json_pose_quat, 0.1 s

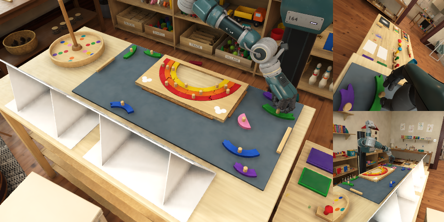R 421 72 57, 0 0 -100, 27 96 0, 21, tips 15 29 125, 24 65 126, 6 65 125, -10 40 66, -21 39 59. Base. Camera 1189 149 780, -54 -42 -73, -56 83 -6
{"arm": {"position": [0.421, 0.072, 0.057], "rotation": [0.002, -0.134, -0.991, 0.000], "gripper": 0.021, "thumb": [0.015, 0.029, 0.125], "index": [0.024, 0.065, 0.126], "middle": [0.006, 0.065, 0.125], "ring": [-0.010, 0.040, 0.066], "little": [-0.021, 0.039, 0.059]}, "base": [0.000, 0.000, 0.000]}

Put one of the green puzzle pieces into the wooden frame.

{"arm": {"position": [0.422, 0.071, 0.044], "rotation": [0.002, -0.135, -0.991, 0.000], "middle": [0.006, 0.064, 0.125]}}
